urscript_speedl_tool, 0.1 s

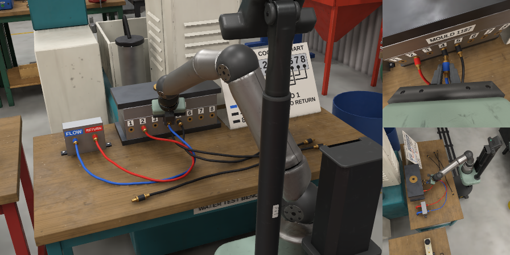R -101 669 1360, -6 82 57, 99 0 11, 17. Camera 774, -1 46 89, 100 3 0

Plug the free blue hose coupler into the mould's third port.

speedl(in_tool([-0.028, -0.104, 0.083, 0.34, -0.04, -0.47]), a=5)
rq_move(255)
